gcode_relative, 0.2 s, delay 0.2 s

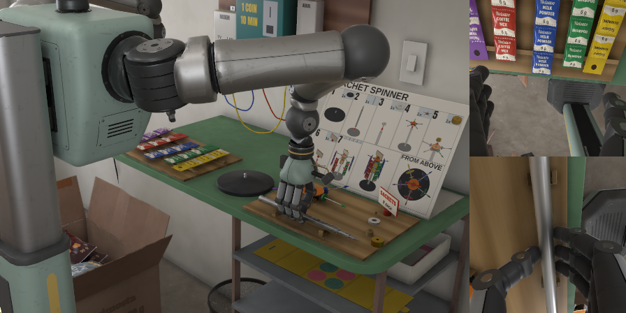R 457 -259 39, 0 0 -100, -100 0 0, 13, tips 0 -16 144, 23 14 146, 0 14 146, -23 14 146. L 478 303 164, 0 0 -100, 0 -100 0, 126, tips 0 76 145, 23 -74 147, 0 -74 147, -23 -74 147. Base. Camera -553 -1020 682, 67 65 -37, 70 -72 0

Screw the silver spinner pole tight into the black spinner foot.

T1 G91 G1 X3.7 Y11.0 Z23.7 A3.8 B-1.3 C-9.4 S0.0
